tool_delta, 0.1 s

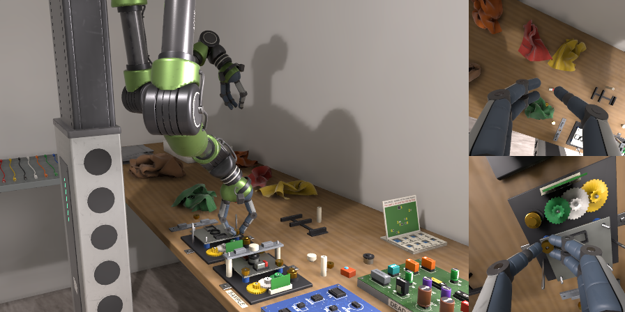R -2 489 1222, -1 100 0, -97 -1 -23, 9, tips 0 -15 144, 12 11 145, -12 10 146. L 4 189 1677, 22 96 17, 70 -3 -71, 20, tips 0 20 146, 12 -18 147, -12 -18 147. Base. Camera 1330, 0 22 98, 100 2 0

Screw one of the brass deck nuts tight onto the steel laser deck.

R501499499501500568491t500508497i500493497m500492497 L500500500500500500499t500500500i500500500m500500500 B500500500
